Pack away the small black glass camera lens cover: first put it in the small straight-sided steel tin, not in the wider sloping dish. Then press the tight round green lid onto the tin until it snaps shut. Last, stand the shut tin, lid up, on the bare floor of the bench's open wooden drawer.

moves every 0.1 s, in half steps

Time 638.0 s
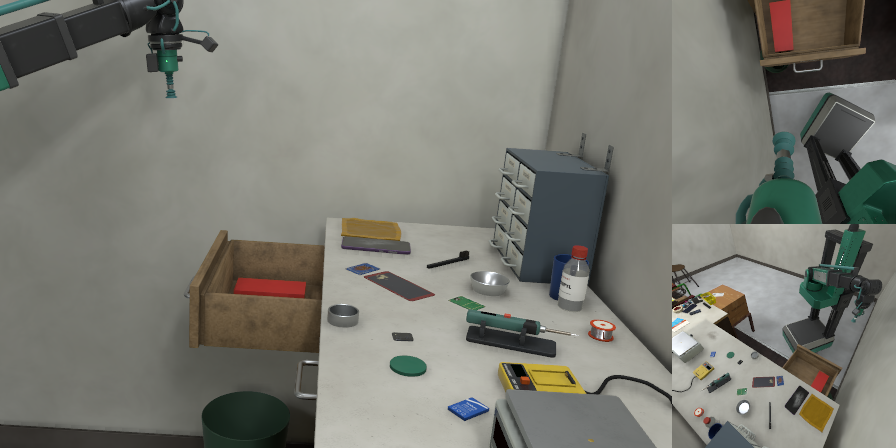C516 R417543603509600502514500401040e396504585

hold
R511504495502502497500
R529510491507504493500
R552518483514506488500
R573524476519510479500
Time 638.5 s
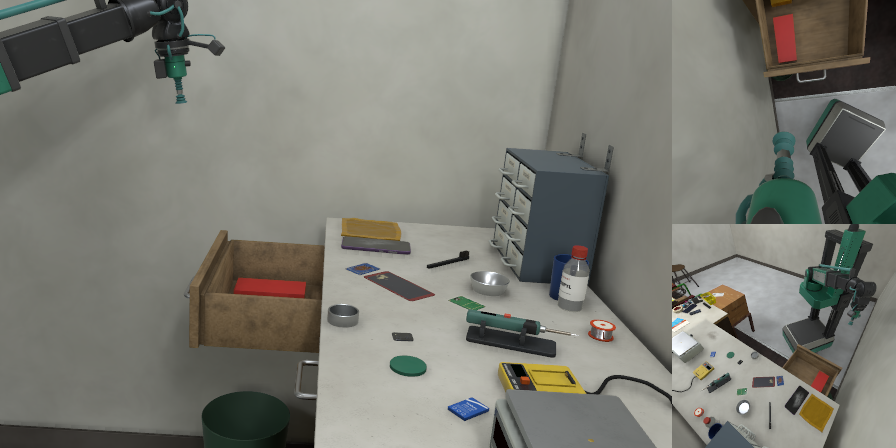C516 R424546600516598508511506401040e399506582

R588528467523512475500
R590530463526514474500
R591530459524514473500
R590530456525514471500
R590530453524514470500
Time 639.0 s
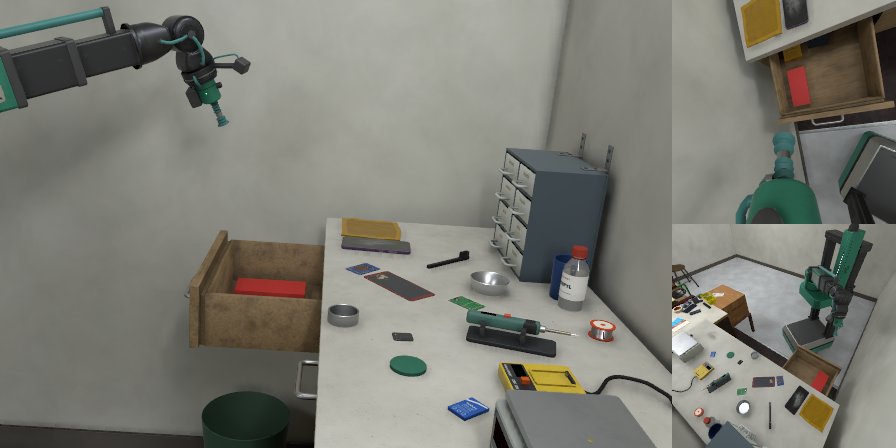C516 R448554590541588526503527404040e408517566

R586528451522514472500
R586530448520514472500
R587530444517514473500
R587530439512514479500
R586530438508514489500
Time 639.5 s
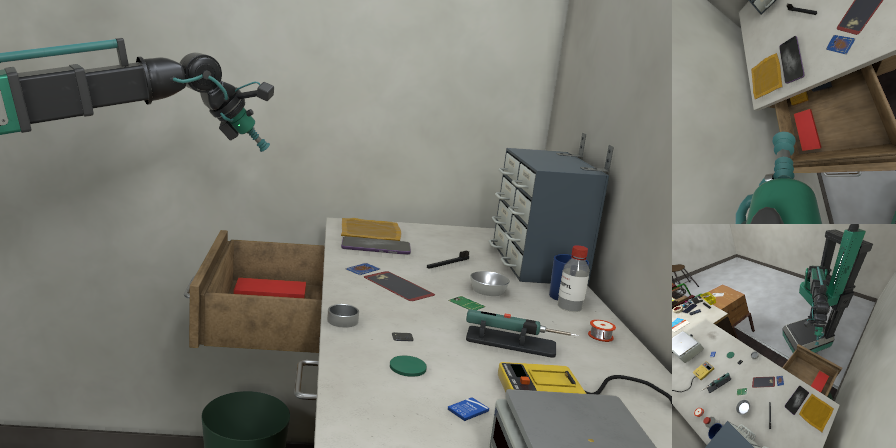C516 R471562575562572531498541409040e418530550

R584530434503514495500
R581530430500514497500
R576528431500514497500
R571526435501514498500
R557522445501512498500
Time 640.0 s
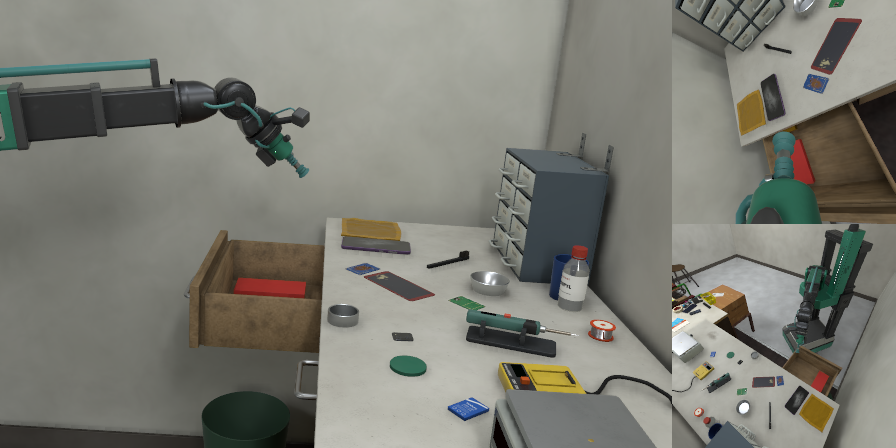C516 R490569560566570525489543410040e434538539

R538514461
R518506478500504500500
hold
R501500498
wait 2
R512504486500504500500
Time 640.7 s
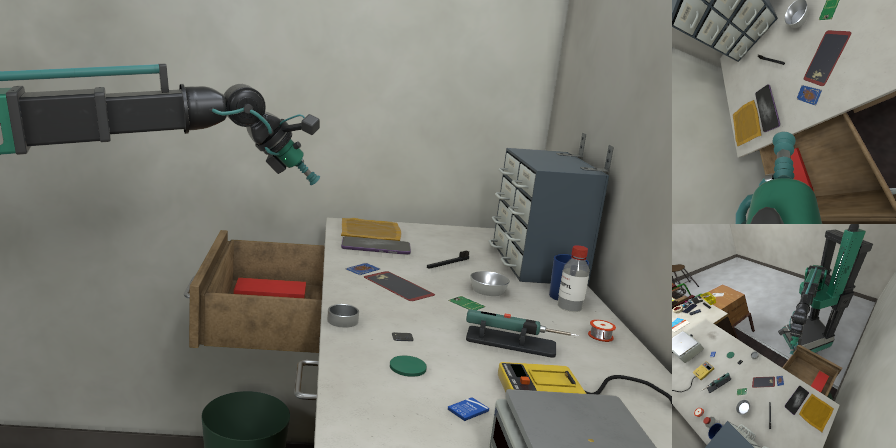C516 R495571554568570523486543411040e439539535

R526508467500506500500
R543512442503512500500
R555516426506516499500
R559518417506518499500
R560522412506518499500
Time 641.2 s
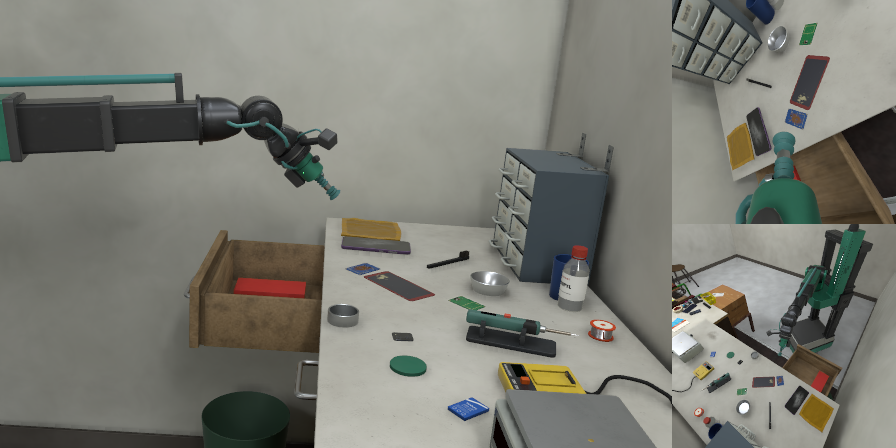C516 R505574541570569518478545414040e449543525

R555524412506518499500
R553524412504518501500
R552526409505520503500
R547526413504518508500
R539524425502516518500
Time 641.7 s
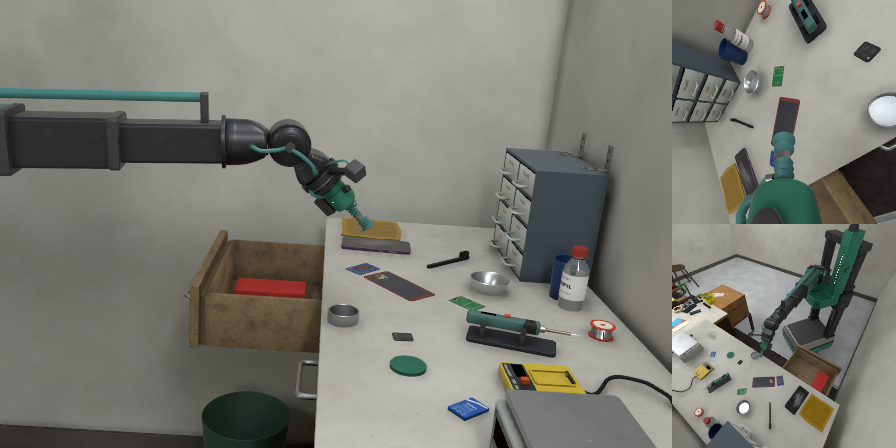C516 R521581516571570509462549422040e462548509

R532522434499514529500
R527520445498510533500
R520520451499508536500
R518520454499508536500
R518520454499508536500
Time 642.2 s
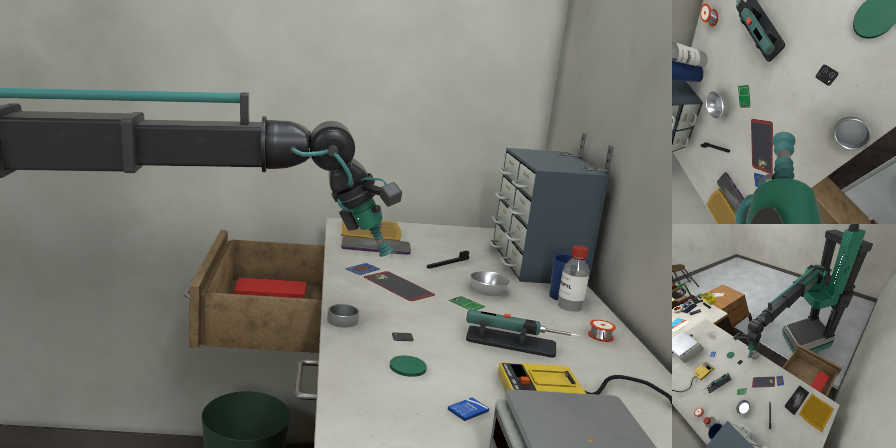C516 R527587501548588503442534426040e479545499

R519520452499508536500
R518522454499508536500
R517524456499506536500
R517528456501506537500
R515530459500504534500
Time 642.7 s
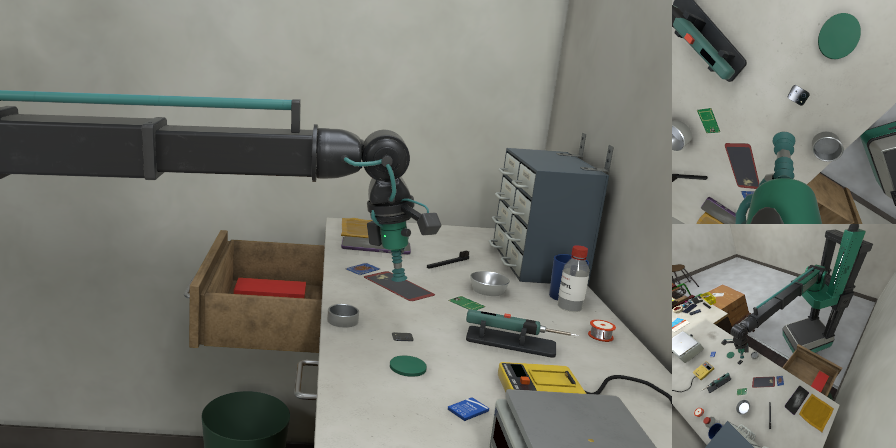C516 R532593489517599500430512430040e499546489

R513534460501504530500
R510532468499504522500
R507524480499502512500
R503512490499502504500
hold
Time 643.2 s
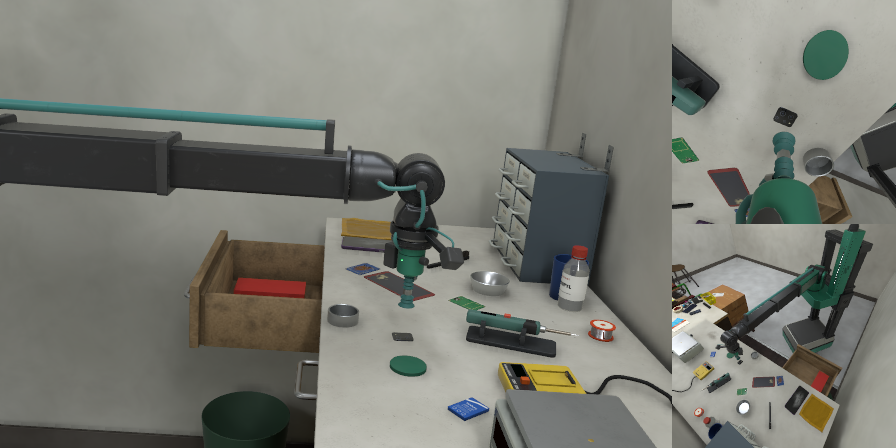C516 R534599482500600500427500432040e509552483

R500500500500500500500
R500500500
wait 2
R498520499500500500460
R498542499
R498552499
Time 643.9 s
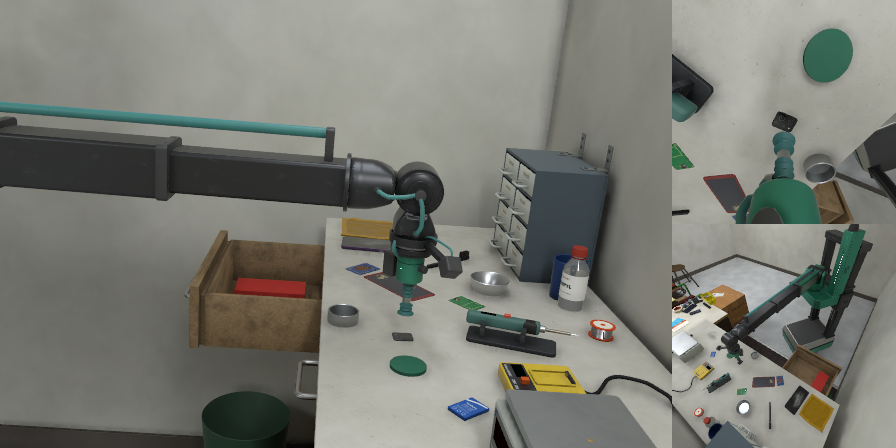C516 R534604482500600500427500432040e509556483

R500544500
R500532500
R500524500
R500516500
R500508500
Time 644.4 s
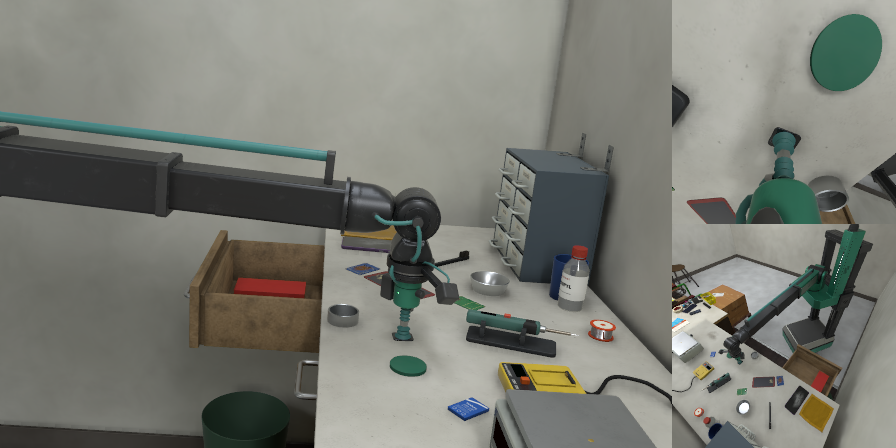C516 R534612482500600500427500432000e509563483

R500506500
hold
hold
R498488499
R496470502
R481442509
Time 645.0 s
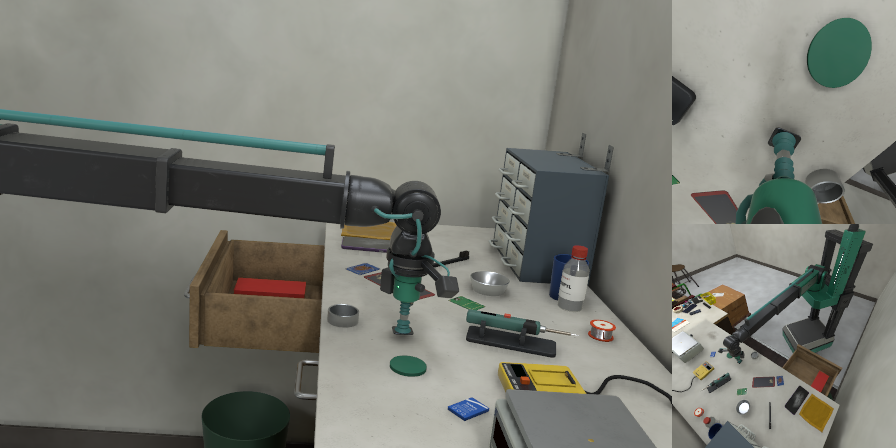C516 R533608482500600500427500432000e509560483

R466428517
R447434526
R431450535
R425472537
R431488535
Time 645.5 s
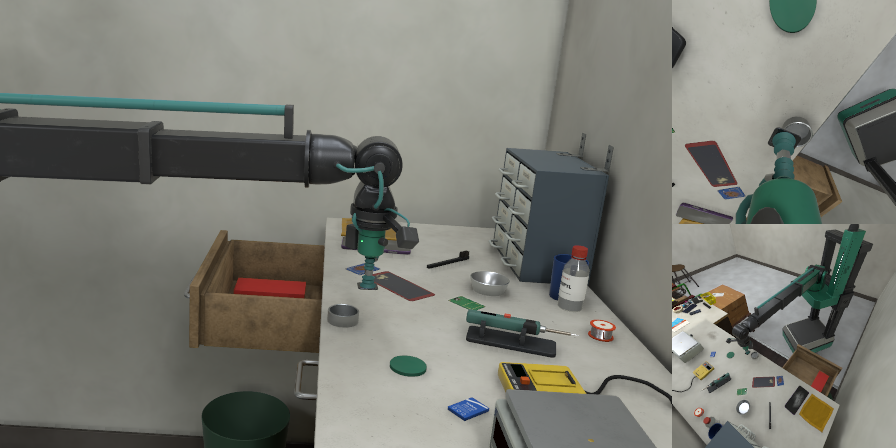C516 R518595490501600500427500432000e494548489

R447500526
R467504516
R487504508
hold
R500500500
hold
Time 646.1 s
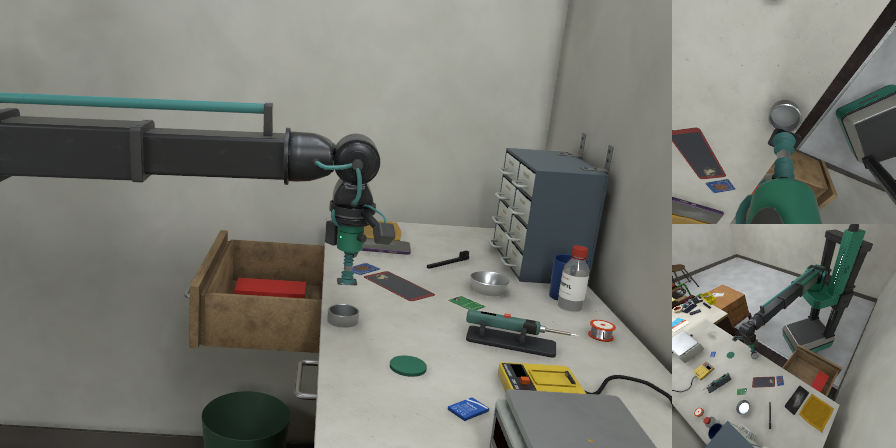C516 R512596493500600500427500432000e487548493

hold
hold
R499514502
R499530502
R499548502
R499556502
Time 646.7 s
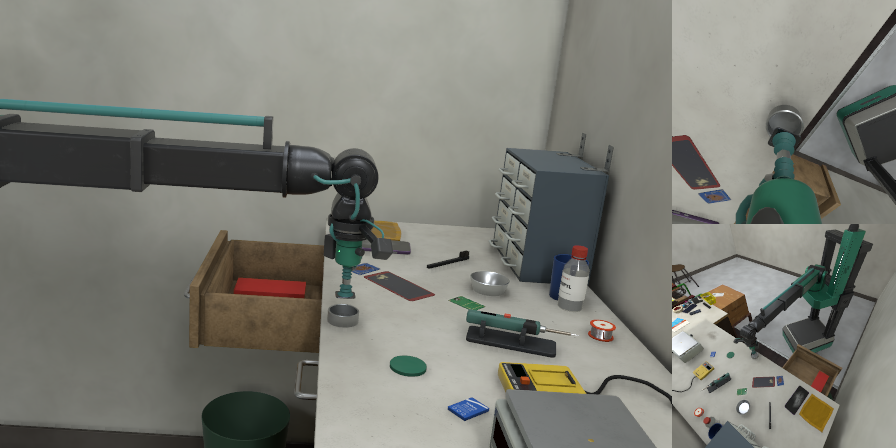C516 R511603493500600500427500432000e486553493

R499550502
R500536500
R501524498
R498520499
R500512500
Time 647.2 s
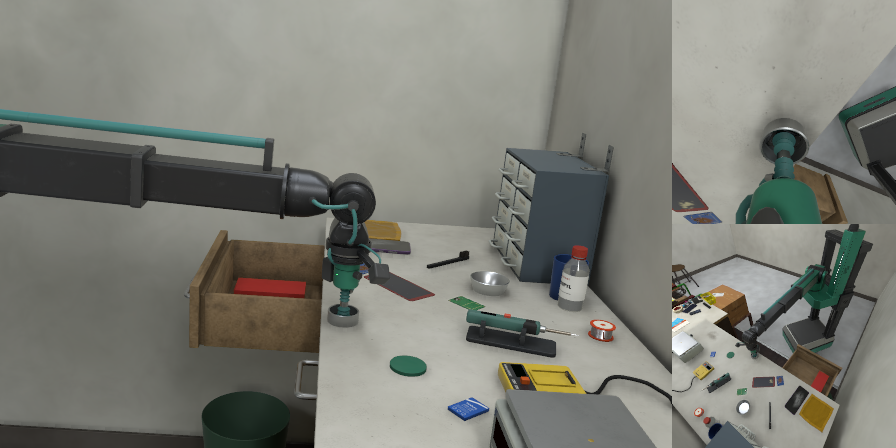C516 R511611493500600500427500432000e486561493

R500506500500500500530
hold
hold
hold
R500502500
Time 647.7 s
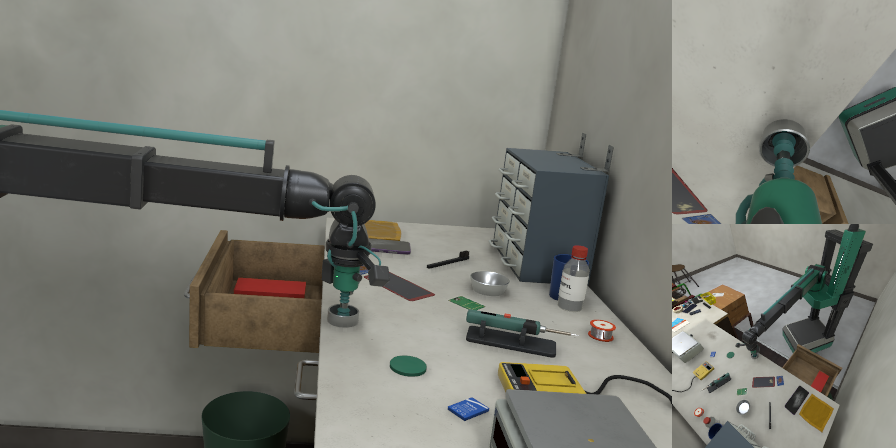C516 R511612493500600500427500432040e486562493

hold
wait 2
R501482498
R505460493
R513438478
R526430460
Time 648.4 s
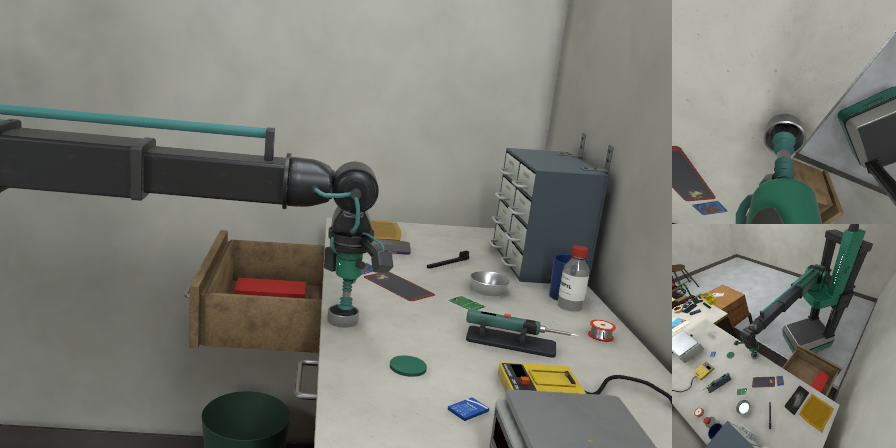C516 R512606492500600500427500432040e487556491

R542444437
R552468419
R558488411
R558504411
R554514418
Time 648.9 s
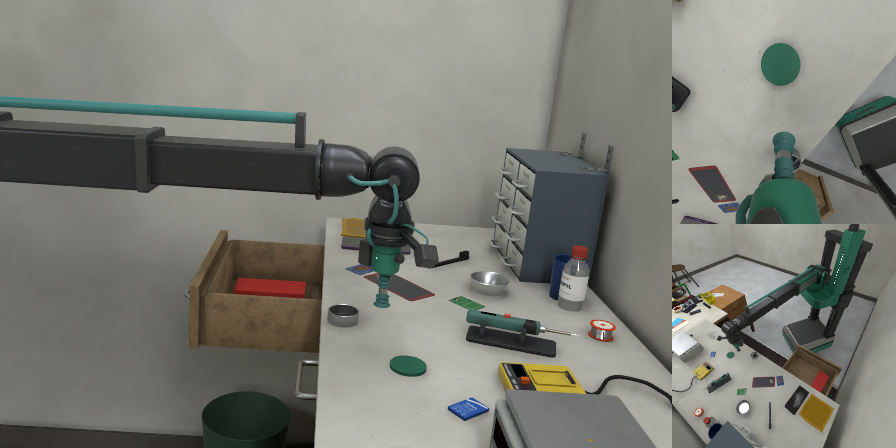C516 R524596474500600500427500432040e501549473

R548516426
R535512444
R520506468
R509502484
hold
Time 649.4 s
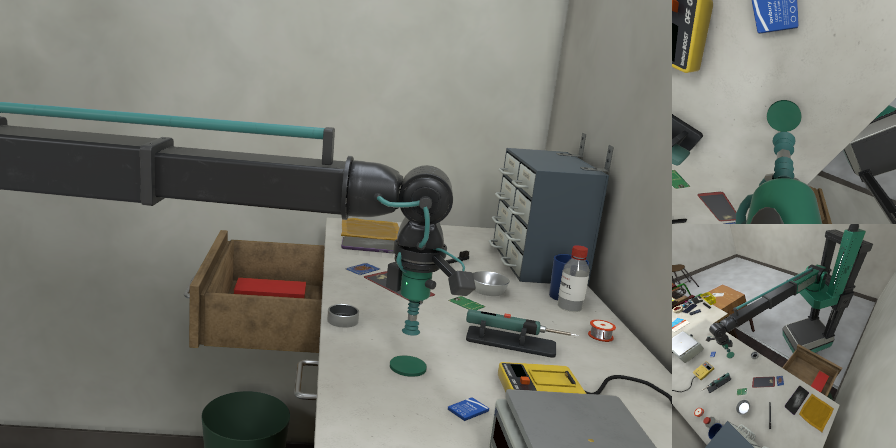C516 R534599459500600500427500432040e509551462

hold
hold
hold
R501522498500500500460
R501544498
R501552498
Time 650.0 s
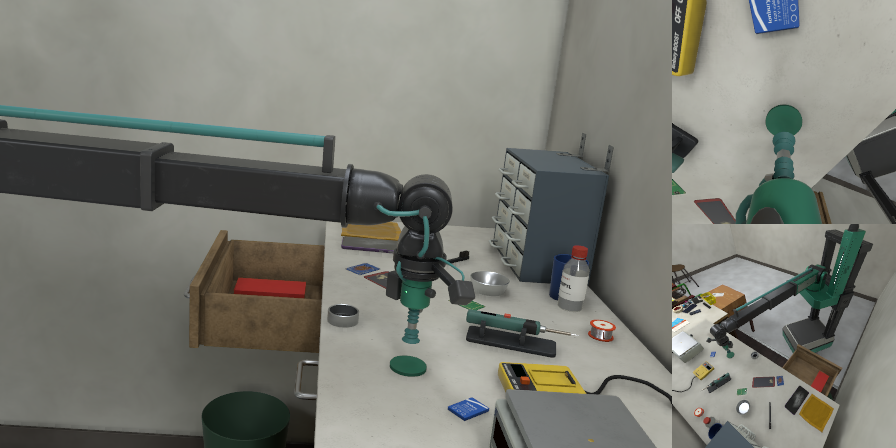C516 R534604459500600500427500432040e509555462

R500544500
R500532500
R500524500
R500516500
R500510500
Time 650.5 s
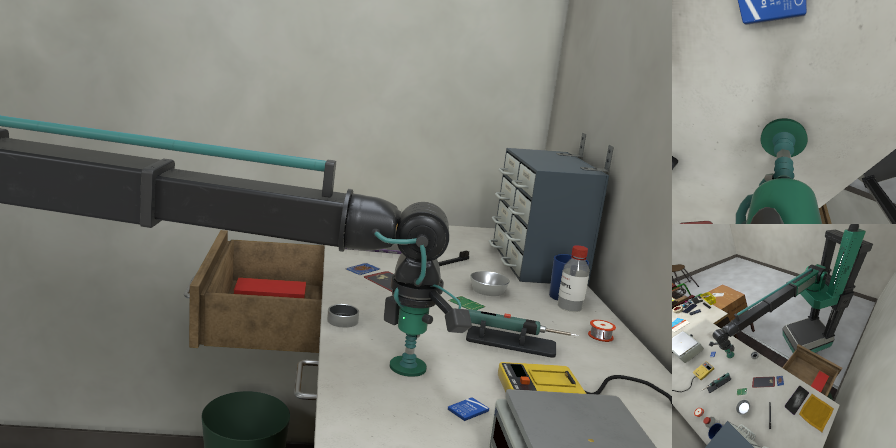C516 R534611459500600500427500432000e509562462

hold
hold
hold
R499490502
R494470508
R483444527
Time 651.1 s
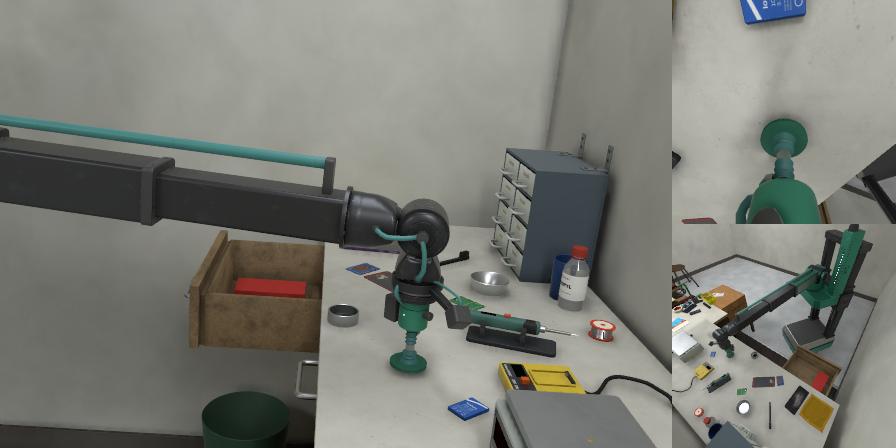C516 R534609459500600500427500432000e509560463

R469432547
R456440565
R448454576
R445472584
R444482585
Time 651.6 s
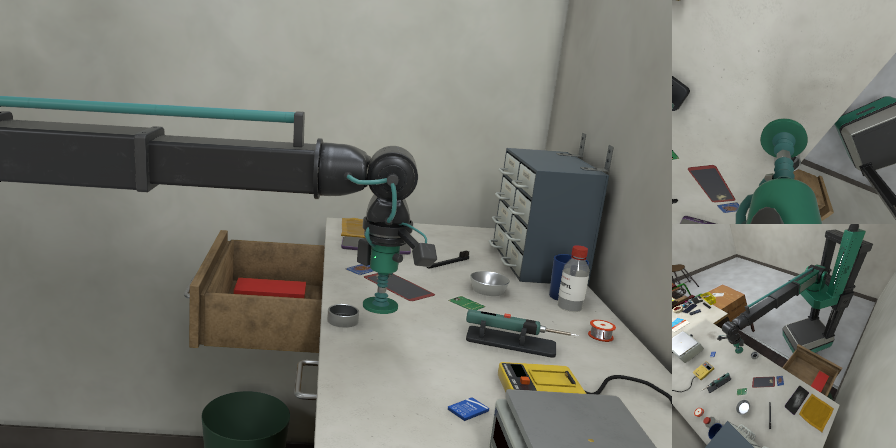C516 R522596477500600500427500432000e497548478

R448492581
R452498574
R465504553
R478504534
R490502515
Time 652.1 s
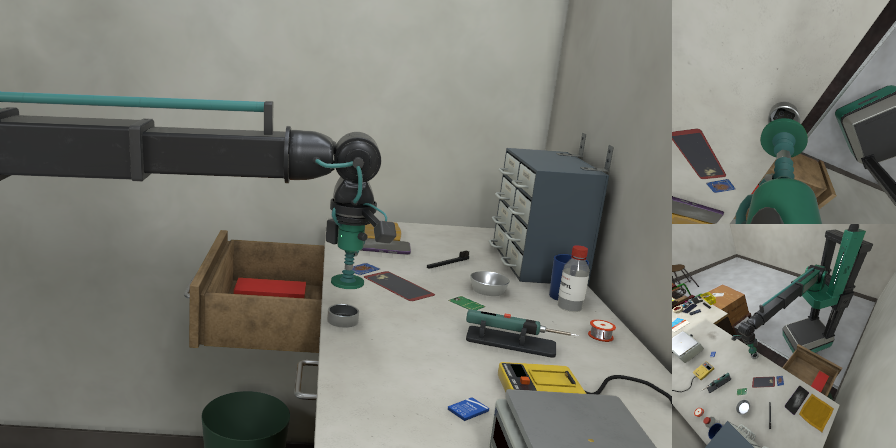C516 R512595493500600500427500432000e487547492

hold
hold
hold
hold
R500522500
R500540500
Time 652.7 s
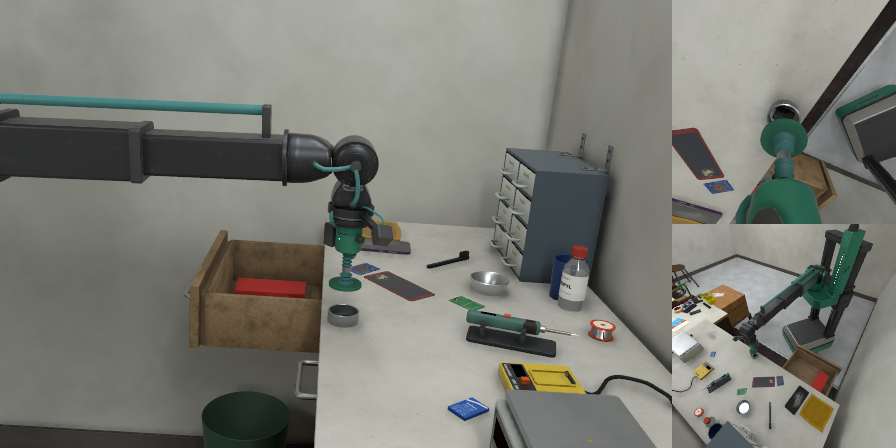C516 R511596493500600500427500432000e486549493

R502548501
R502540501
R499530502
R500520500
R500514500
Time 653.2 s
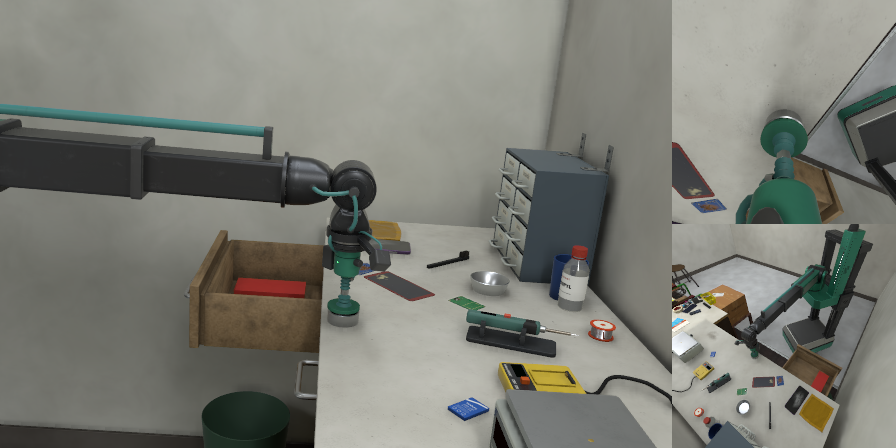C516 R511606494500600500427500432000e486557493

R500512500
R500516500
R500526500
R500536500
R500542500
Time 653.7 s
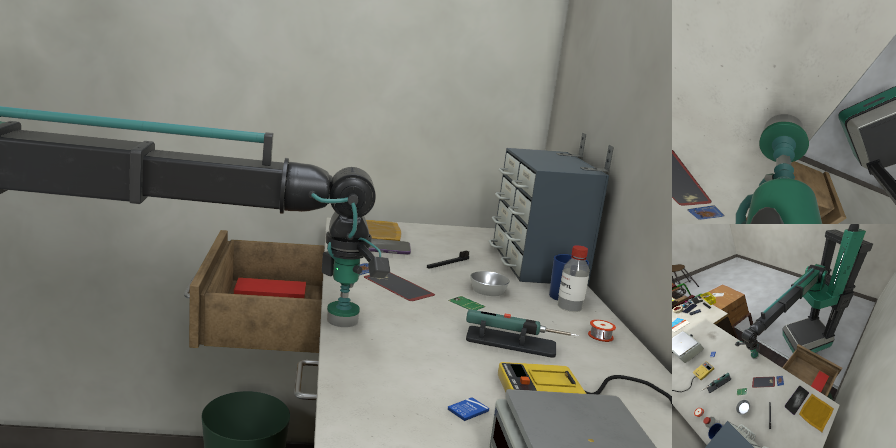C516 R511609494501600500427500432000e486560493

R500542500
R500544500
hold
R500544500
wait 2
R500520500
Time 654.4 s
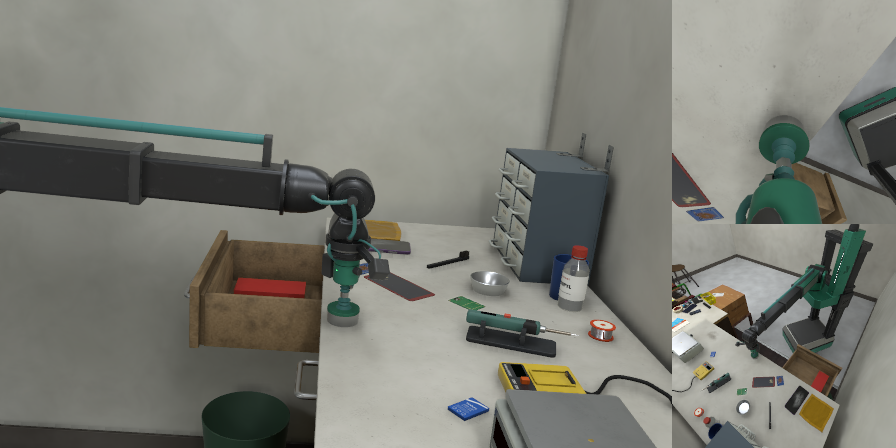C516 R511609494501600500427500432000e487561493

R500494500
R499474502500498500500
R495452507501496496500
R489432522500494486500
R484422540500490476500
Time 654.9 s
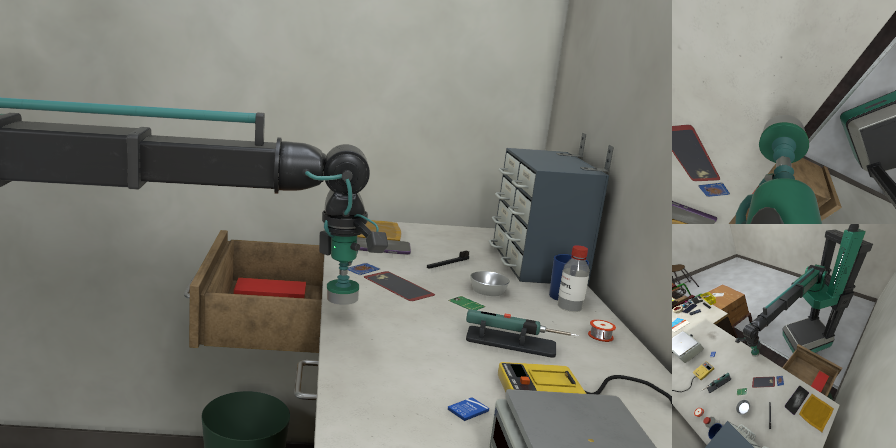C516 R510600496505600500429504430000e483552495

R477430553500486468500
R473442562500482466500
R470458570502482467500
R467466570503482465500
R465474571503482465500
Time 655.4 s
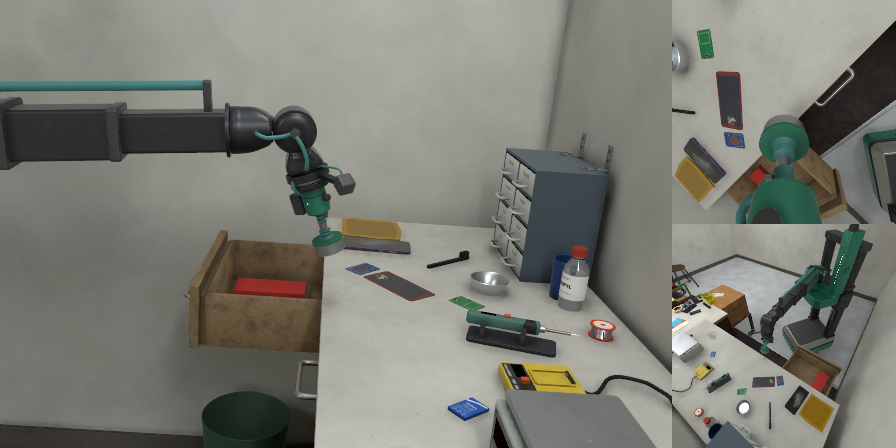C516 R502586513536593504446525420000e462542507

R462480571502482467500
R461486573502482467500
R458490573502480467500
R455496571502480467500
R451500576502480470500
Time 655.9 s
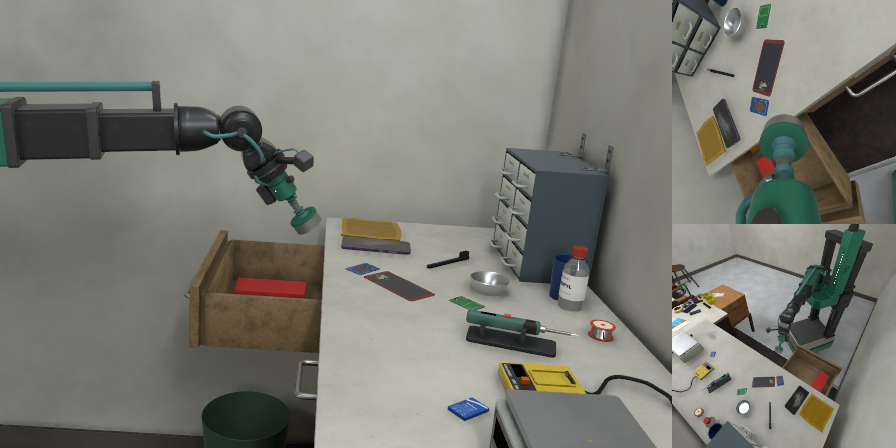C516 R491583532561578514470539413000e440545519

R448506576498480489500
R446510577491480509500
R449518569488482524500
R452522561488484531500
R453530555486486534500
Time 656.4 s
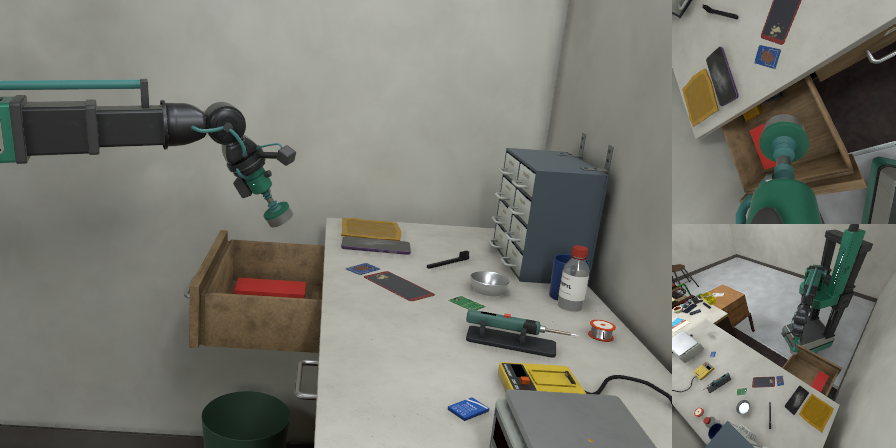C516 R478587551547587516480528406000e431546533

R457538550486486534500
R459550544487488535500
R462560539487492535500
R468570534485494536500
R474576526485494536500
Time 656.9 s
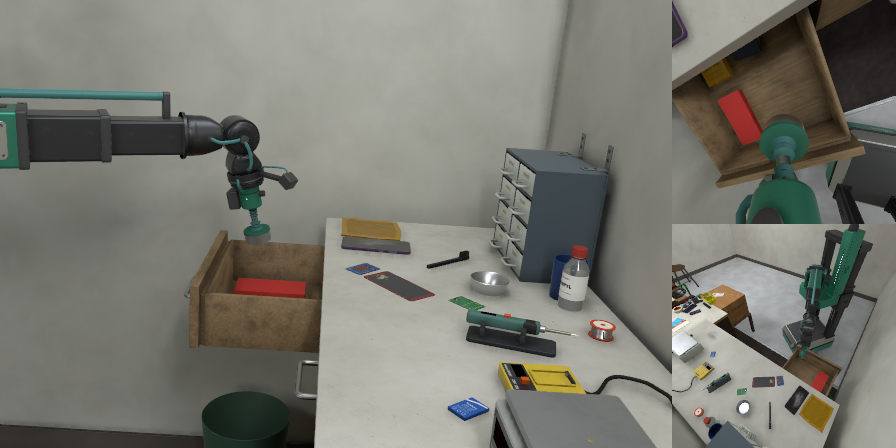C516 R469600561520598508482512402000e436553547

R481586521487496532500
R485596514488498528500
R490604510493498517500
R493608507497498508500
R495606504
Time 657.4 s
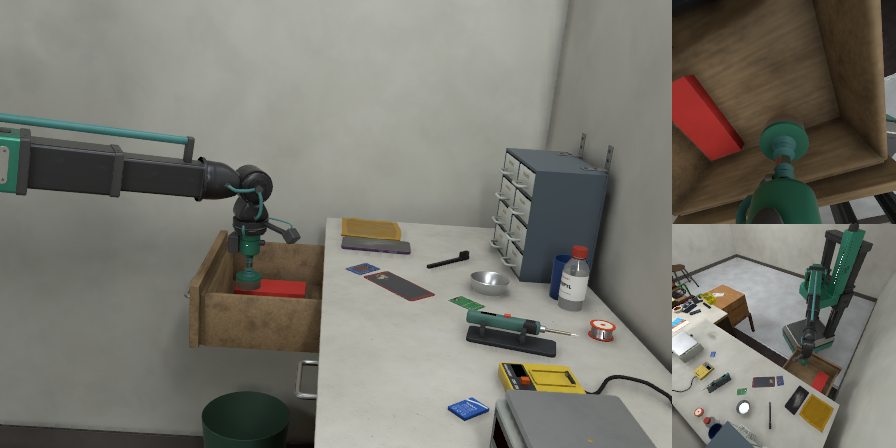C516 R465626564500600500484500401000e442574554

R499598502
R500578500
R500550500
R500528500
R500520500
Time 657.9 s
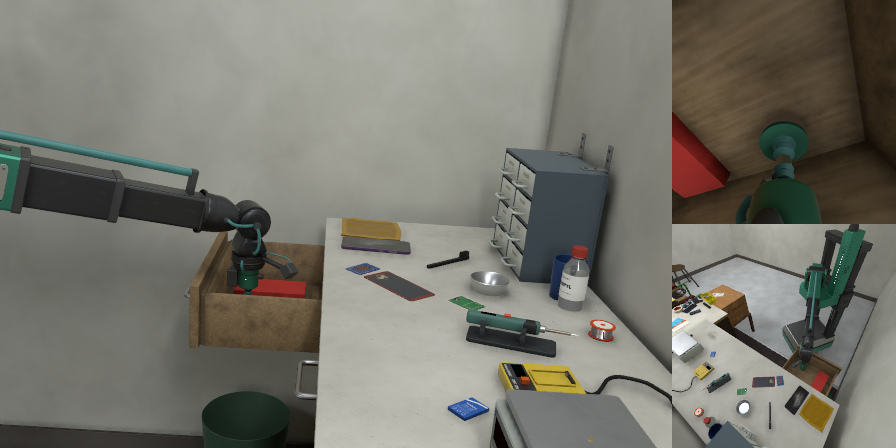C516 R465644565500600500484500401000e443590555

R500514500
R500510500500500500530
hold
R500504500
hold
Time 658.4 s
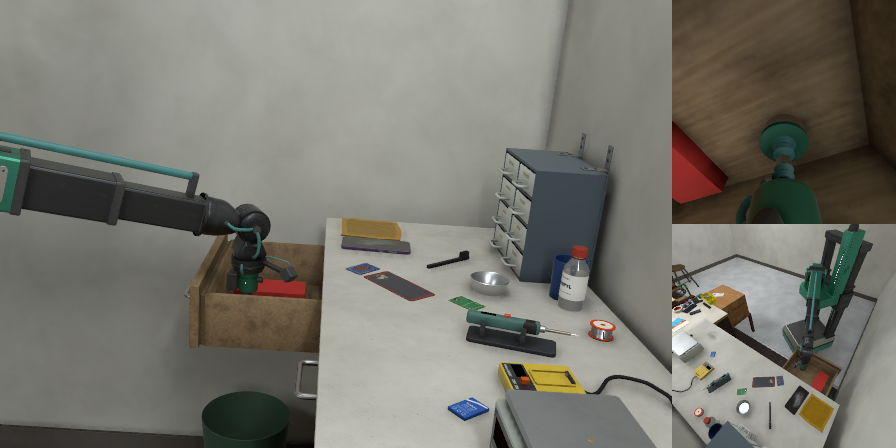C516 R465645565500600500484500401040e443591555

hold
hold
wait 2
R501486498
R500462500
R500432500501500498500
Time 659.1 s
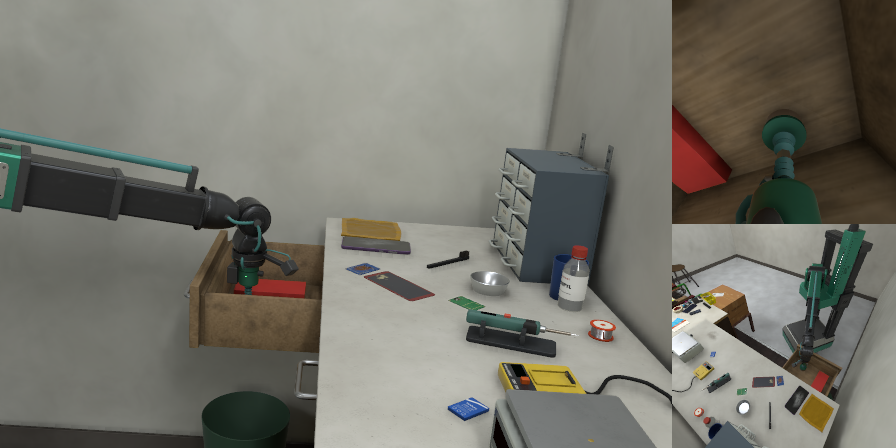C516 R465642565500600500484500401040e442588554

R500410500503500495500
R500404500508500486500
R500416500511500474500
R500430500513500468500
R502438501514500466500
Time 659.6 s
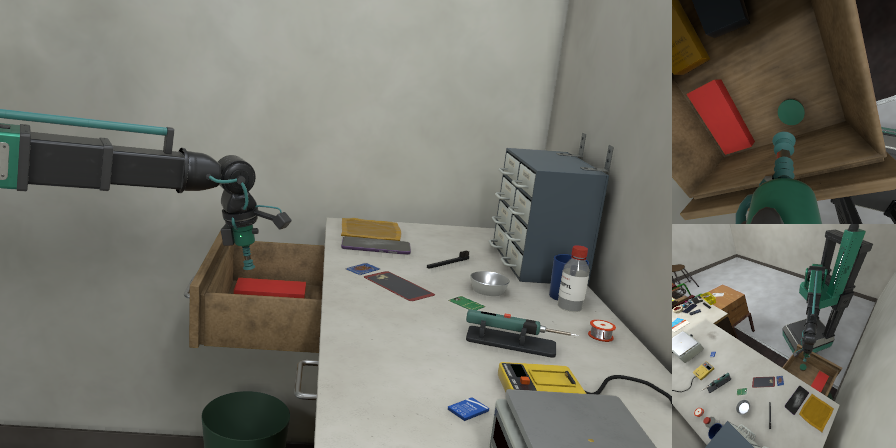C516 R465620565516598507485510402040e434570551

R504442501517500466500
R504444501517500466500
R506444502515500464500
R507442505515500464500
R509442504517500466500
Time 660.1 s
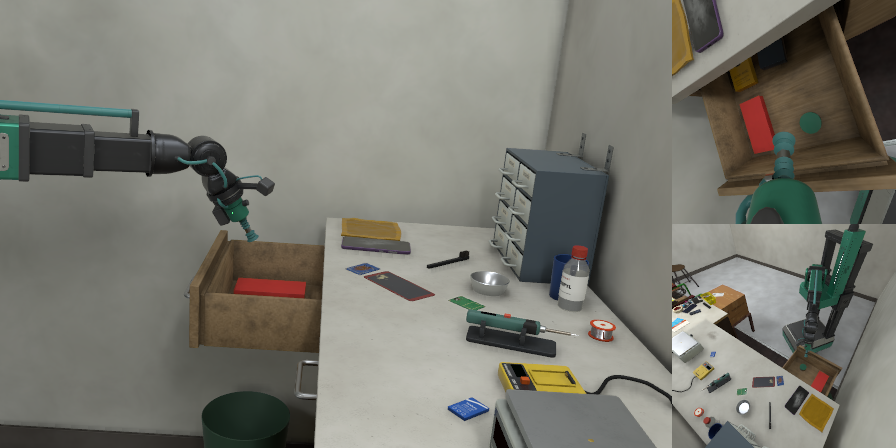C516 R466603565548585522492529405040e421562545

R511446505517500466500
R513454506514500470500
R513464506509500480500
R509478504505500489500
hold
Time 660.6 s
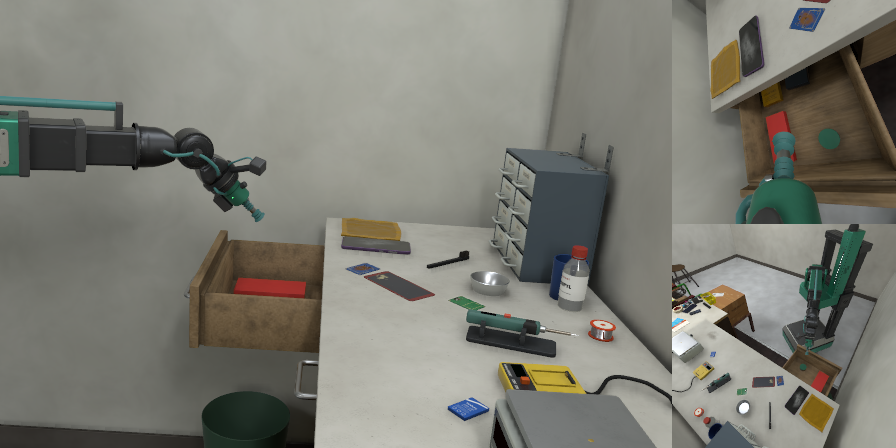C516 R469594567563572529498539408040e416558542

hold
hold
hold
hold
hold
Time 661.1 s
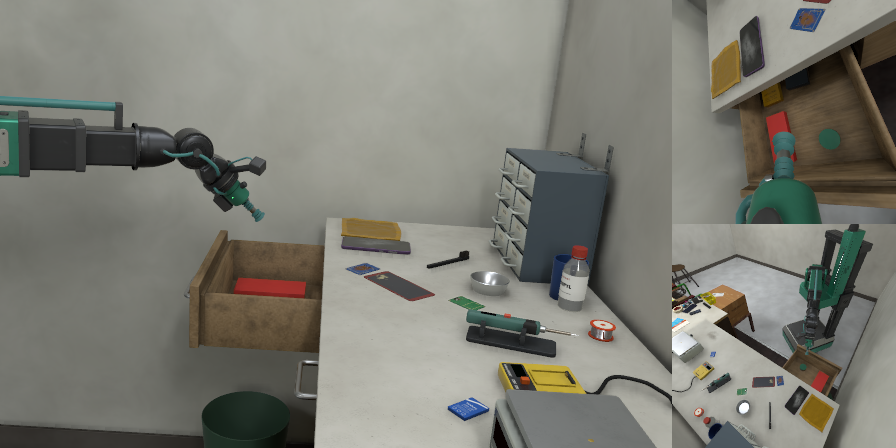C516 R469594567563572529498539408040e416558542

hold
hold
hold
hold
hold
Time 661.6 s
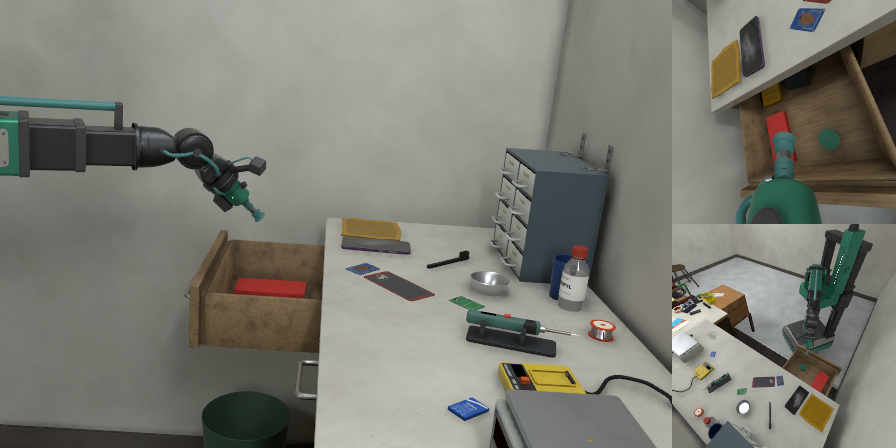C516 R469594567563572529498539408040e416558542

done
